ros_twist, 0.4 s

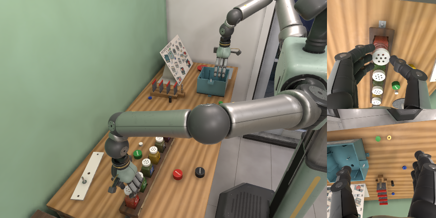R 400 -335 269, 1 0 -100, 0 100 0, 126, tips 0 -75 145, 23 74 147, 0 74 147, -23 74 147. L 600 494 134, -1 0 -100, 100 2 -1, 34, tips 0 26 145, 23 -22 146, 0 -26 147, -23 -22 146. Base. Camera 265 858 859, 33 -73 -60, -93 -37 -5

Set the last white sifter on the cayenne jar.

right_twist: {linear: {x: 0.000, y: 0.000, z: 0.000}, angular: {x: 0.00, y: 0.00, z: 0.00}}
right_gripper: {position: 0.126}
right_thumb: {thumb_x: 0.000, thumb_y: 0.000, thumb_z: 0.000}
right_index: {index_x: 0.000, index_y: 0.000, index_z: 0.000}
right_middle: {middle_x: 0.000, middle_y: 0.000, middle_z: 0.000}
right_ring: {ring_x: 0.000, ring_y: 0.000, ring_z: 0.000}
left_twist: {linear: {x: -0.001, y: -0.001, z: -0.005}, angular: {x: 0.00, y: 0.00, z: 0.00}}
left_gripper: {position: 0.020}
left_thumb: {thumb_x: 0.000, thumb_y: 0.000, thumb_z: 0.000}
left_index: {index_x: 0.000, index_y: 0.000, index_z: 0.000}
left_middle: {middle_x: 0.000, middle_y: 0.000, middle_z: 0.000}
left_ring: {ring_x: 0.000, ring_y: 0.000, ring_z: 0.000}
cmd_vel: {linear: {x: 0.000, y: 0.000}, angular: {z: 0.000}}
